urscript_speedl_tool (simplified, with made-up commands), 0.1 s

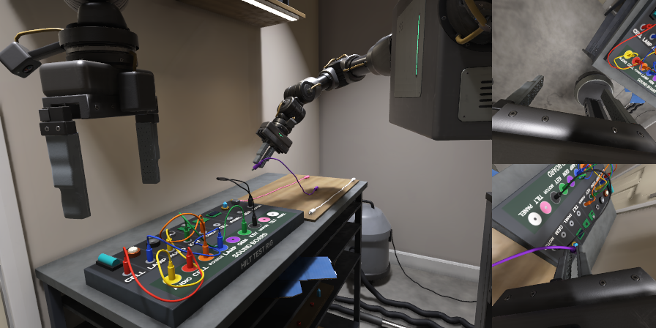R 33 182 967, -56 72 -41, -67 -68 -28, 11. L -138 79 320, 0 100 0, 25 0 97, 110. Base. Camera 364, -1 19 98, 100 5 0

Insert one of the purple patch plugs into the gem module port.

right: speedl(in_tool([0.011, 0.058, 0.093, 0.01, -0.14, 1.27]), a=5)
right: rq_move(255)
left: speedl(in_tool([0.000, 0.000, 0.000, 0.00, 0.00, 0.00]), a=5)
left: rq_move(0)
set_base([0.000, 0.000, 0.00])
